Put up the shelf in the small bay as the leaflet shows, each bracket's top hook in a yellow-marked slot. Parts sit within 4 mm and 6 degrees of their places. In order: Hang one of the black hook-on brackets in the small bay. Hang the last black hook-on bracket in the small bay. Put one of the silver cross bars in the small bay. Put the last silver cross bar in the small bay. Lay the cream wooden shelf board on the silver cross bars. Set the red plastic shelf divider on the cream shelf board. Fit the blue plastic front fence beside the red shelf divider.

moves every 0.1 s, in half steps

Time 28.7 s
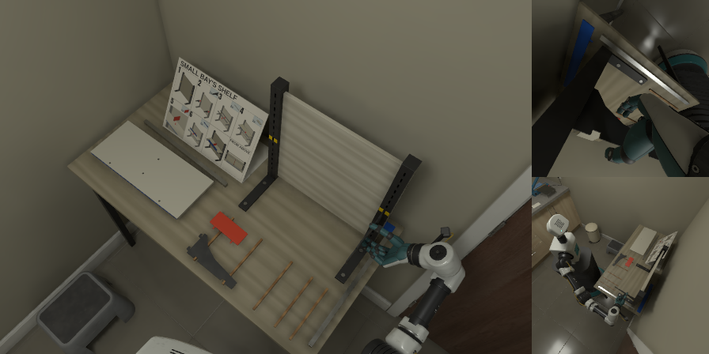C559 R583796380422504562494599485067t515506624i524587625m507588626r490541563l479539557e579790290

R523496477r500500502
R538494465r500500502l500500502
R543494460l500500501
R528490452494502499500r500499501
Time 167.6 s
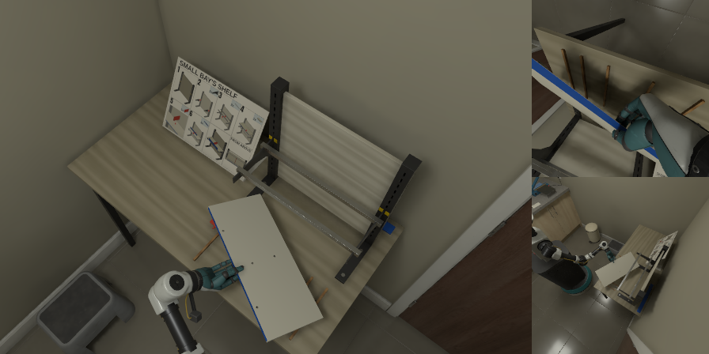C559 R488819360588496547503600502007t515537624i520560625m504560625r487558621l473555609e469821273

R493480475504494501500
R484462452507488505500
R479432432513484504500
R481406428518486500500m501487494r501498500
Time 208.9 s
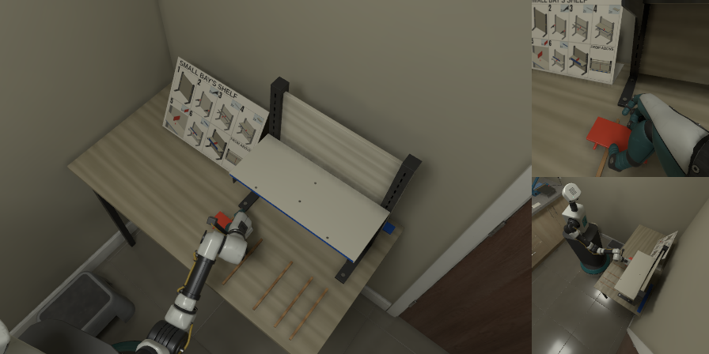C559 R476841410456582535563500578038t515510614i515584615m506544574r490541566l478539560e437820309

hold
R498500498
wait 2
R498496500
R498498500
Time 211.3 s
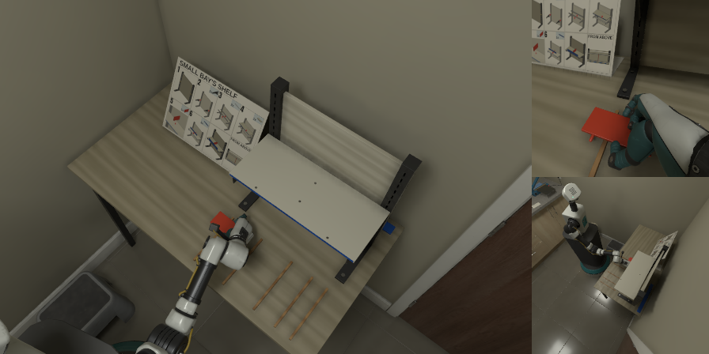C559 R476850409455582536563501578031t515514610i516578609m506544569r490541562l479540556e437822307

R498480500
R498472500t500504499i500496499m500500499r500500499l500500499
R496464500
R496458499t501505499i501495499m500500498r500500498l500500498
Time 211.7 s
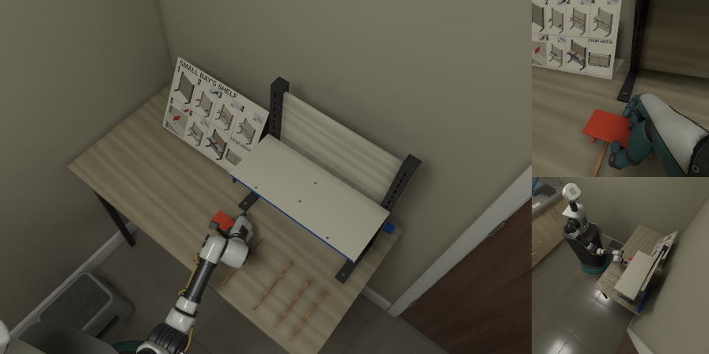C559 R476846409455582536563500578030t515515610i516578609m506544568r490541561l478540555e437822307

R498458498t501506499i501494498r500501498
R498462498t501507499m500501498r500501498
R498476500i501493498m500501498r500501498l501501499
Rt501509498i501492498m500501498l500501499
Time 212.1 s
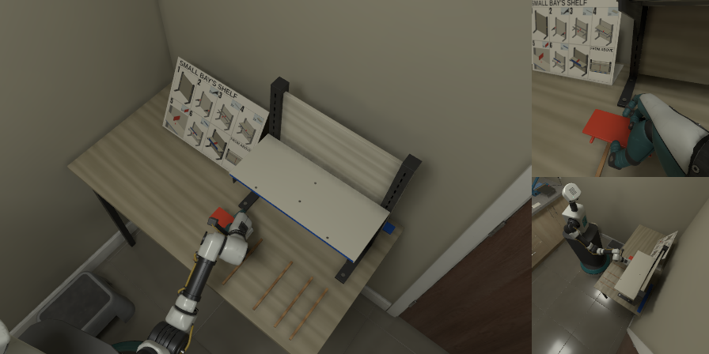C559 R476840409455582536563500578031t515515610i516577609m506544566r490542559l478540554e438821308

Rm500500498r500501498l500501498
R498496498t501510498i501491498m500500498
hold
R503484492500506500500
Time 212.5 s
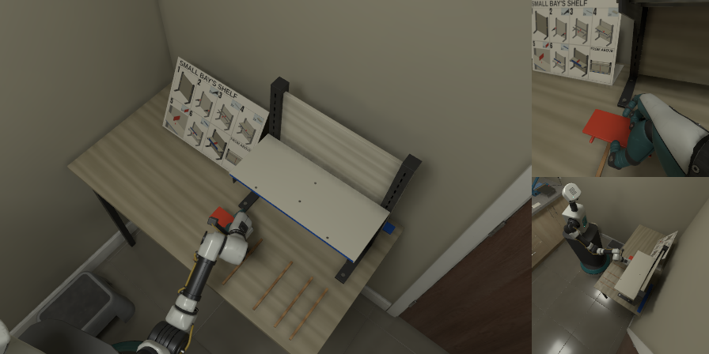C559 R476840409455582536563501578031t516515610i516577609m506545564r490543557l478541552e438821308

R513464478500514498500
R526438463498524498500
R536416449498534498500
R541402442500542500500
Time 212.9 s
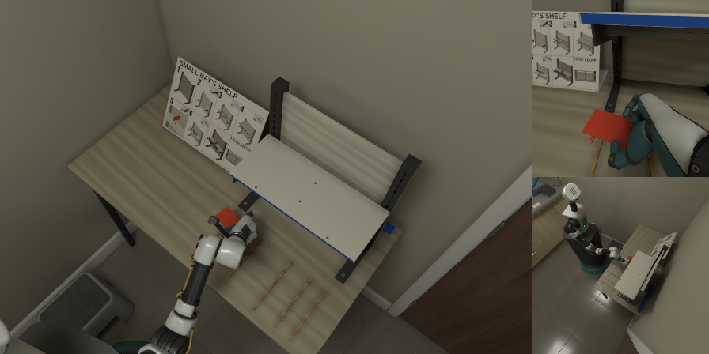C559 R482827402463582543576500564031t516515610i516577609m506545564r490543557l478541552e439822305

R542396436500544500500
R544392434500546498500
R544392434500548498500
R544392434500548500500
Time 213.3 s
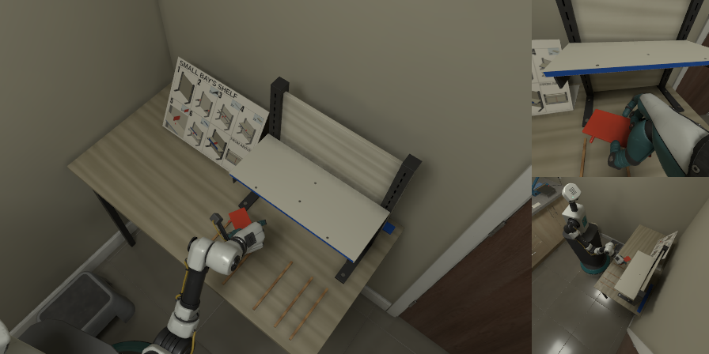C559 R492807389479582553593500537031t516515610i516577609m506545564r490543557l478541552e442821305

R546392432500550500500
R548394435502550500500
R555396441502552500500
R569404455500552500500
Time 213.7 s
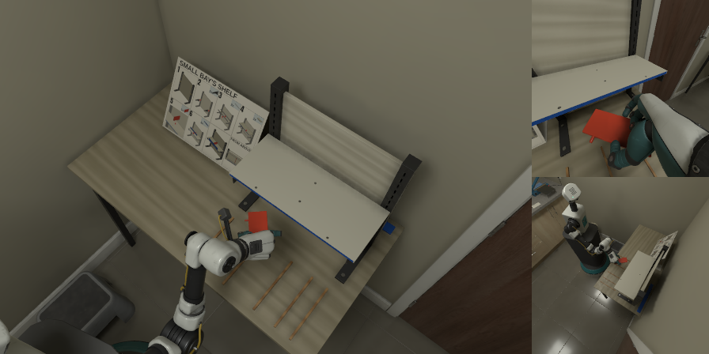C559 R504786377499581558600500502031t516515610i516577609m506545564r490543557l478541552e448814310

R587414471498556502500
R603428487499556504500
R611440498499556504500
R611452504499554504500
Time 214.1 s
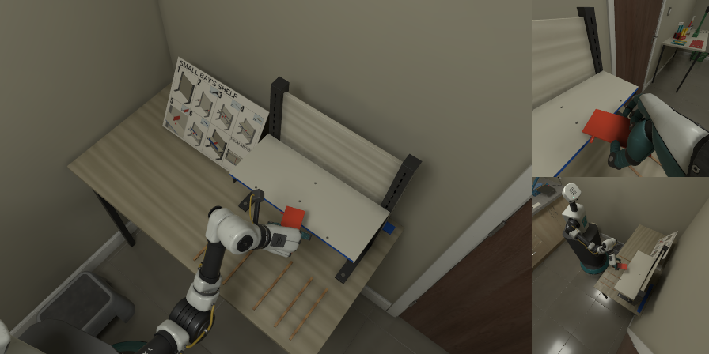C559 R526773374518582554593503464031t516515610i516577609m506545564r490543557l478541552e457797319

R599464506498548502500
R590478507498542502500
R571504505498534502500
R553530503500524500500
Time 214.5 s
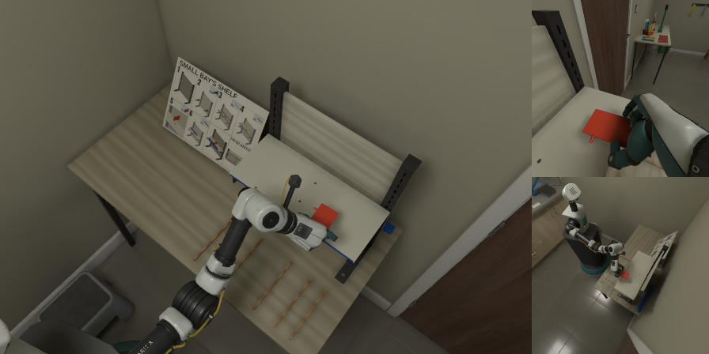C559 R543772375530584546580504441031t516515610i516577609m506545564r490543557l478541552e461781324

R526548501500514500500
R510546499
R498530498
hold
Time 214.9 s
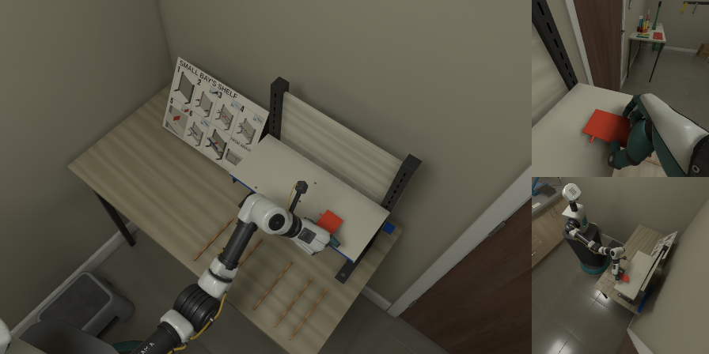C559 R546780375532583545578505437031t516515610i516577609m506545564r490543557l478541552e462783323

hold
hold
hold
R498502498500498498500
R496508499
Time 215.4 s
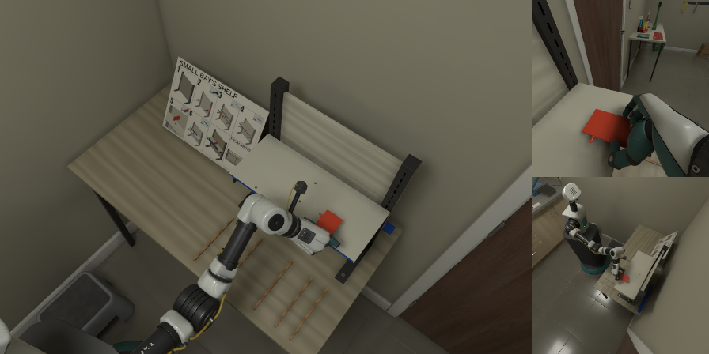C559 R546780375532583545578504438031t516515610i516577609m506545564r490543557l478541552e462784323

R496512499
R496510499502500498500
R498508498
R498506498
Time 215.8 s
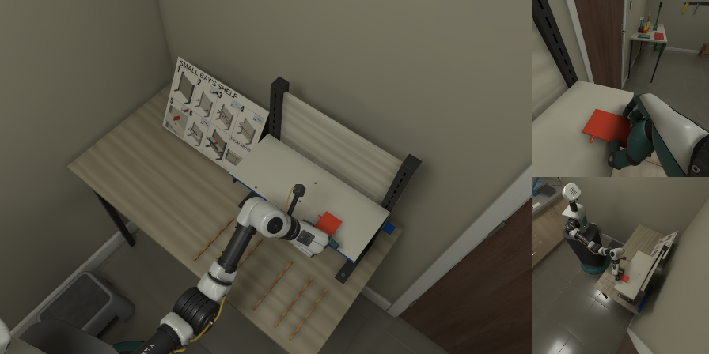C559 R546784375532583546578504438031t516515610i516577609m506545564r490543557l478541552e461787321

R498502498500500498500
R496502499
hold
Rt500508498i501493498m500500499r500500499
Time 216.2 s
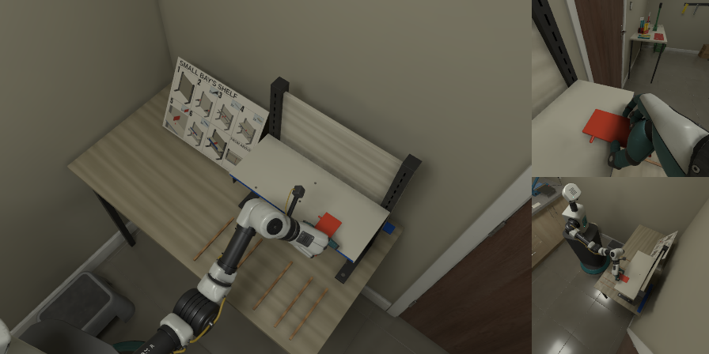C559 R546785375533583546578503438031t516515610i516577609m506545564r490543557l478541552e461788321

Rt500503500i500498500m500500499
Rt500499502i500501502m500500501r500500501
Rt500498504i500503505m500500501r500500501
Rt499498503
Rt500498503
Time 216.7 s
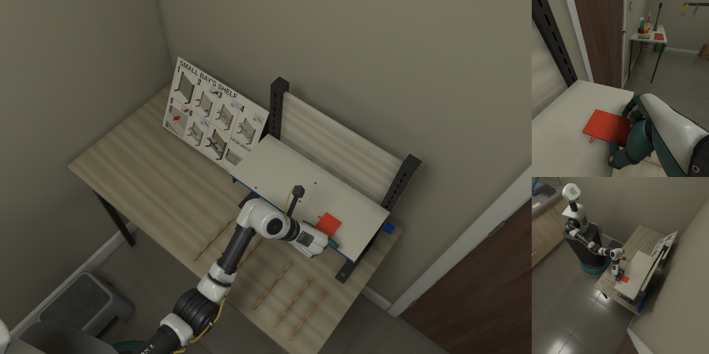C559 R546784375533583546578503438033t516514613i516580613m506545564r490543557l478541552e461788321

hold
R498492498
R498486498
R498472498t500500499i500501501m500499502r500499501l500500501
R496458499t499499499i499502501m500499505r500498504
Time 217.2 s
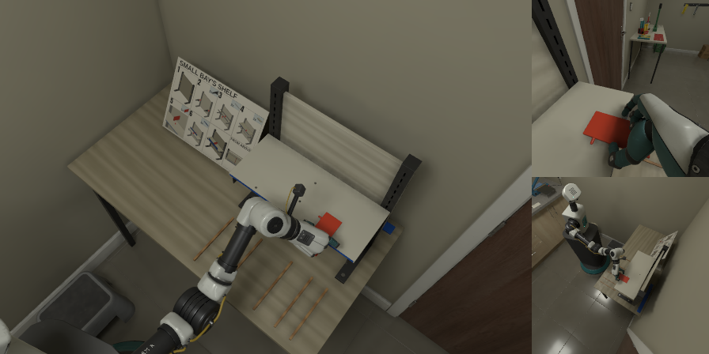C559 R546782375533583546578503438035t516512615i516581615m506544565r490542558l478541552e461786322

R496442499t499498499m500499507r500499504l501498505
R496438499m500500506r500499503l500499503
R496454499i500501500m500500505r500500502
Rr500500502l500500502
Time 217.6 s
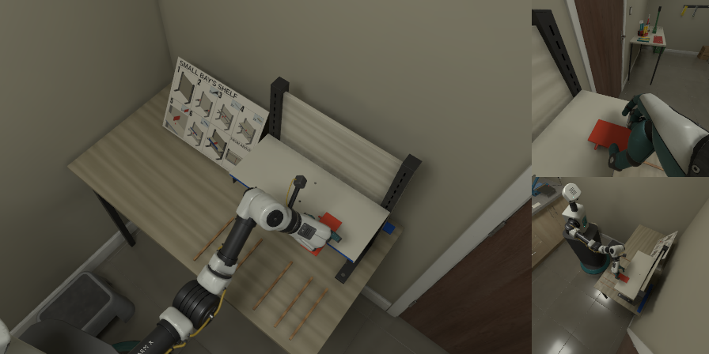C559 R546772375533583546578503438037t515511614i515583615m506543572r490541562l478540555e462779324

R498494498m500500502r500500502l500500503
Rr500500502l501500502
Rm500500501r500500502l500500502
Rr500500502
hold
R496494497r500499501l501499501
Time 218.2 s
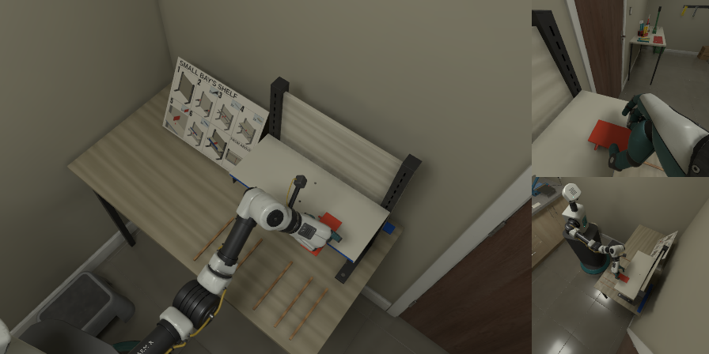C559 R546772375533583546578503438037t515511614i515583615m506543574r490541565l478540559e462779324

hold
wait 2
Rt500499501i500501501m500500501
Rt501495505i501507506m500501512
Rt503488509i504515510m499509532
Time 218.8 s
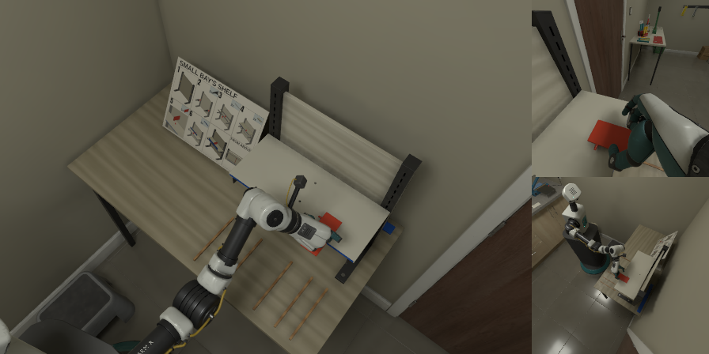C559 R546772375533583546578503438040t515509616i515585617m506543577r490540566l479539560e462779324

Rt500482508i506519508m499537547
Rt498483504i507511504m500560538
Rt499489501i505505501m501547519
Rt500495499i503503499m501529502
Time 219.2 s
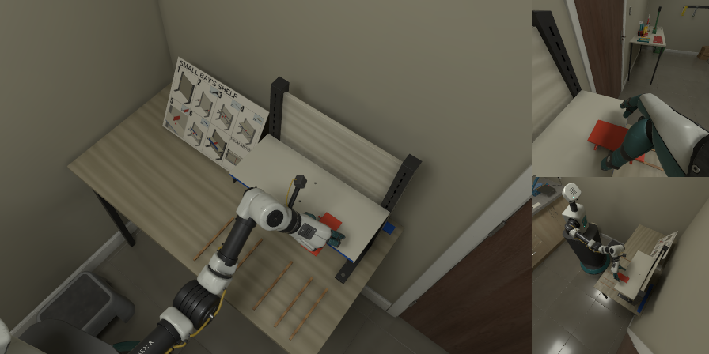C559 R546772375533583546578503438090t515490624i522603625m505587626r490540566l479539560e462779324

Rt500499500m501512499
hold
hold
R505496493505498509500t500511501i501490500m500488500
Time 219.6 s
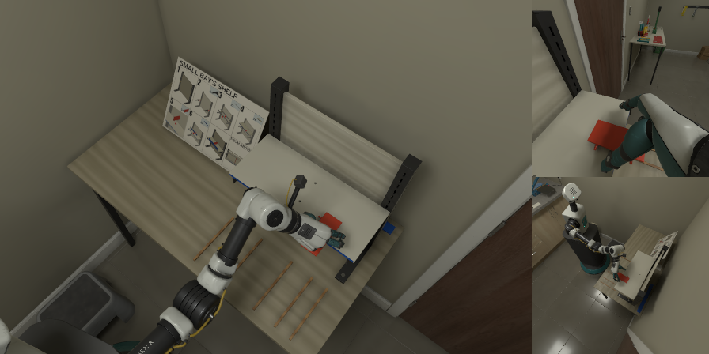C559 R546772375533583546578503438096t515488623i523602625m506606625r490540566l479539560e462779324

R512496486513498521500t500516501m500488500
R521494475520496534500t500515501m500488500
R525494471523496541500t500512500i500492499m500488500
R526494466528496543500t500513500i500489500m500488500
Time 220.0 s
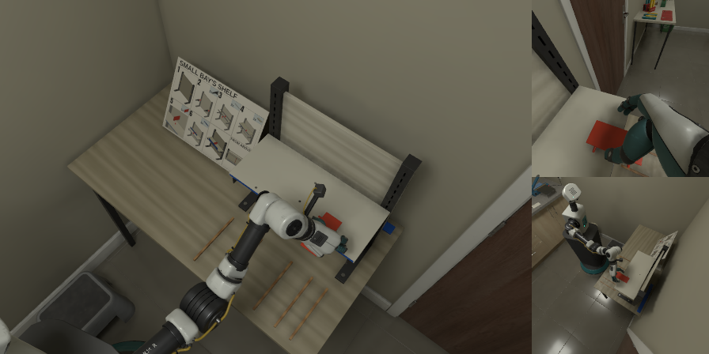C559 R549772372515581556577526441071t515505624i524591625m506592625r490540566l479539560e469773320

R524496465528496543500t500513500i500488500m500488500
R520500463530496543500t500511500i500488500m500488500
R515500462531496540500t500509500i500488500m500488500
R511504460531498538500t500500499i500499500m500499500
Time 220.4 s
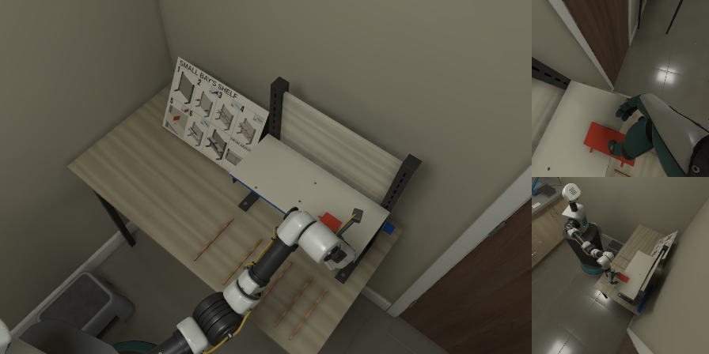C559 R553772365491569572566558452042t515519625i524575626m506576625r490540566l479539560e478766311

R507504459531500536500t500507499i499496499m500497499r500500499l500500499
R501508460531500536500t500503500i500497500m500496500r499500500l500500501
R499512460533502534500t500503500m500495500l500500501
R495516462530504530500i500499500m500499500r500500501l500500501
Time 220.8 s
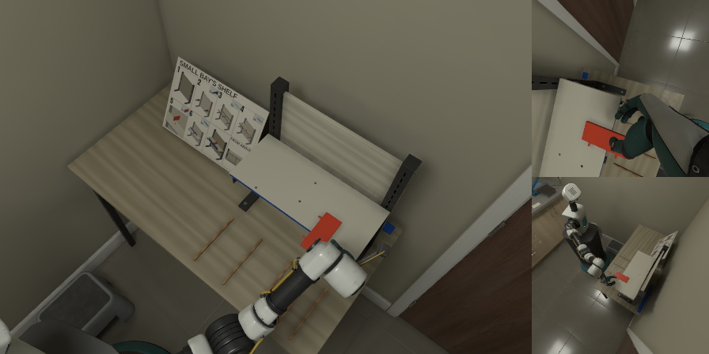C559 R554774358477548585548582467033t515523624i524571625m506571625r490540566l479539560e485768298

R492518465528504529500t501508499i499496499m500497499r500501499l500500498
R488522469526506529500t500502500i500498500m500498500r500501500l500500499
R484524472526508529500t501508499i500495500m500495499r500501498l500500498
R483526474524510527500t499496501i500502501m500501501r500500501l500500501
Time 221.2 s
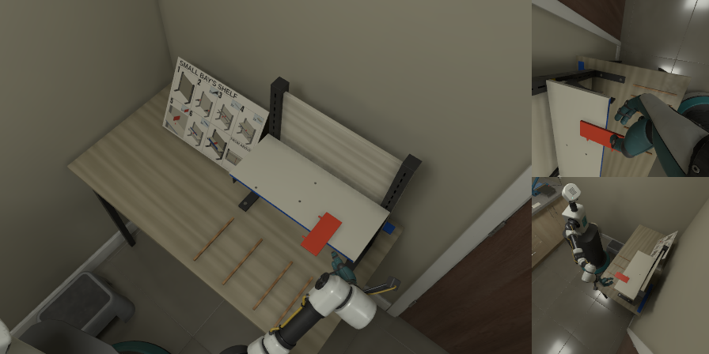C559 R553777353474529592531593480027t516527624i523569625m506569625r490541565l478539559e489776281

R479526474522510528500i500502500
R477526481521512526500
R474526487519512526500t500498500m500501500l501500500
R471522498517512524500
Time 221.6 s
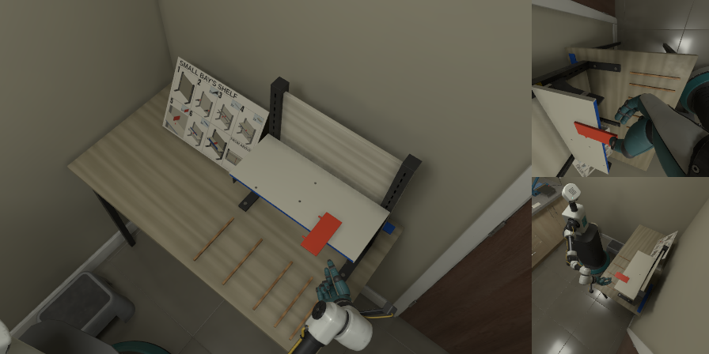C559 R549783349479508597510599494032t515524625i524570625m506571626r490541566l478539560e490781262

R473516509512510519500
R479508523507506511500
R484502532505502505500
R488498536
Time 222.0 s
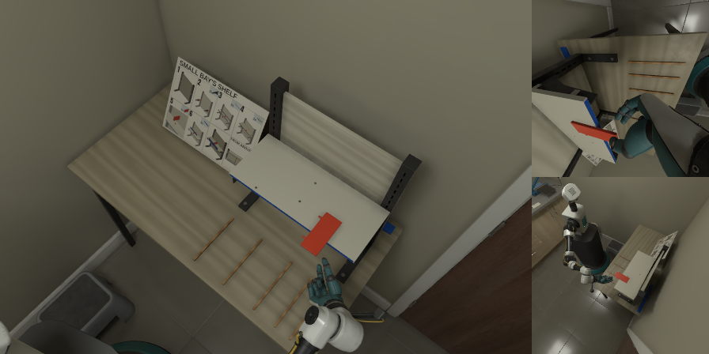C559 R546785352483500599501600500032t515524624i524570625m506571625r490541566l479539559e490783258

R490498533
R493496521
hold
hold
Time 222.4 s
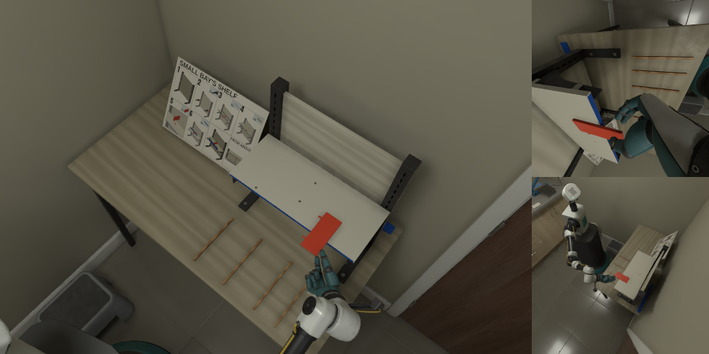C559 R545785358483500599500600500032t515524624i524570625m506571625r490541566l479539559e489785264

hold
hold
R494496513
R491498525
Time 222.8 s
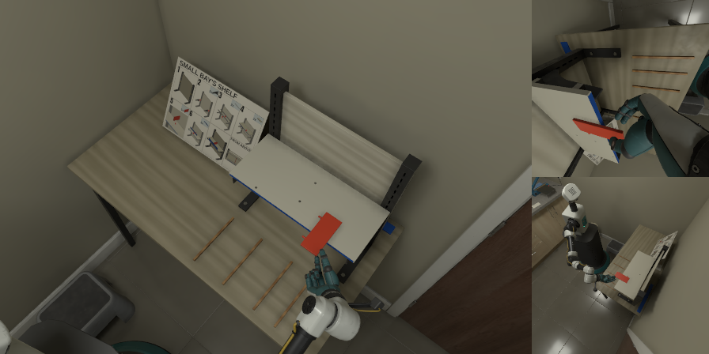C559 R545785358483500599500600500032t515524624i524570625m506571625r490541566l479539559e489785265

R490498530500502500500
R491498527
R493494523
R492496519t500504500i500496500m500496500
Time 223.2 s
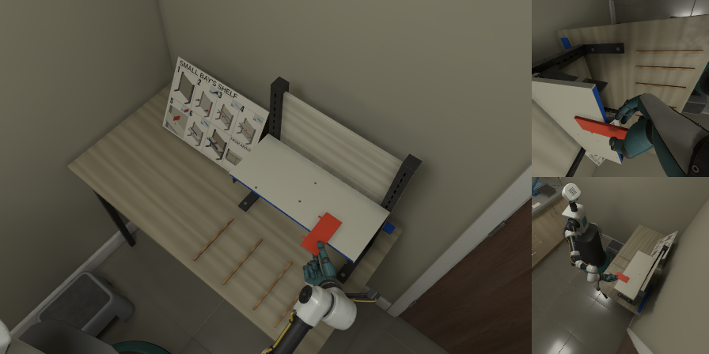C559 R544785365484500599500600500032t515524624i524570625m506571625r490541566l479539559e488787271

R494496513t500504499i500498499m500498499r500500499
R495496511t500503500i500497500m500496500r500499500
R497496504t500503500m500498500
Rt500500501
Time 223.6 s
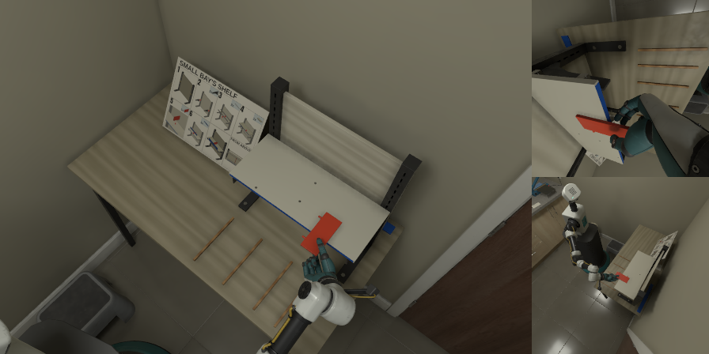C559 R543786367484500599500600500024t515528624i524567625m506566625r490540566l479539559e487787274

Rt500504500i500499500m500498500r500500499
Ri500496500m500495500r500501500
Rt500505500i500496500
Rt500504500i500496500m500495500
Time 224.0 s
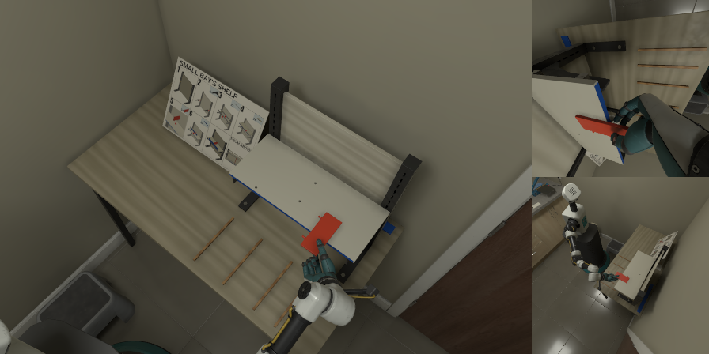C559 R543786367484500599500600500016t515532624i524563625m506562625r490540566l479539559e487788274

Rt500504500i500495500m500495500
Rt500504500m500495500
Rt500504500i500495500m500495500
Rt500504500i500495500m500495500
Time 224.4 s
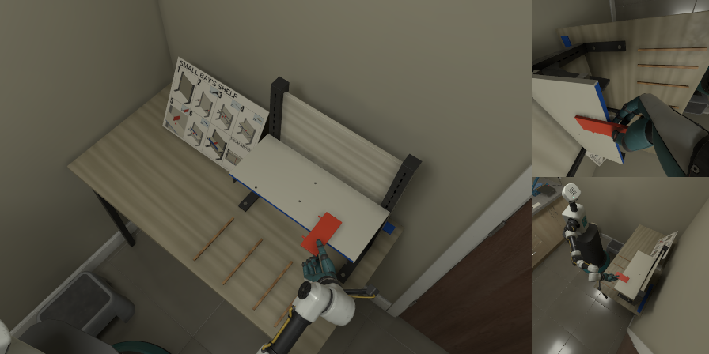C559 R543786367484500599500600500006t515536625i524558625m506556625r490540566l479539559e487788274

Rt500505500i500495500m500495500
Rt500499500i500495500m500500499
Ri500495500
Rt500507498i499498499m500496498
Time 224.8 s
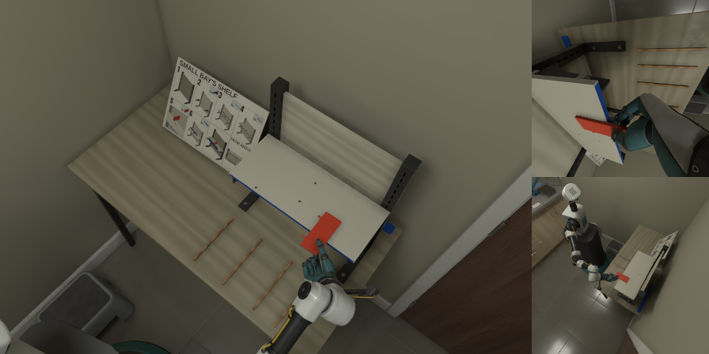C559 R543786367484500599500600500005t515534625i524554626m506556625r490540566l479539559e487788274

Rt501514496i499497498m500494498r500500497l500500498
R496494499t501518495i499496498m499492498
R496490499t501515495i499494497m499493497r500500497l501500497
R496486499r500500497
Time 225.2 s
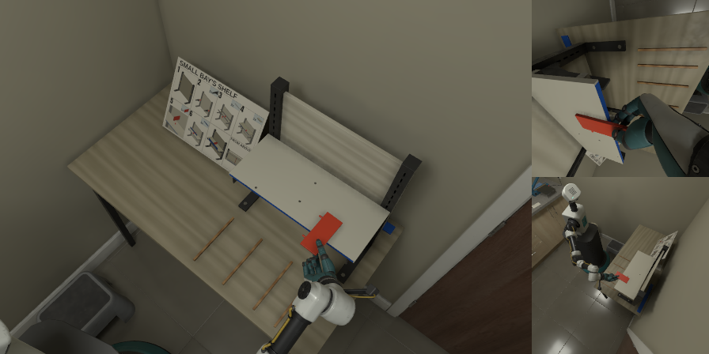C559 R543785367484500599500600500002t515537625i524555625m506555626r490540563l479539557e487787274

R496478499m500492496r500500497l501501497
R496470499r500500497
R498460498
R498454498r500501497l500500498
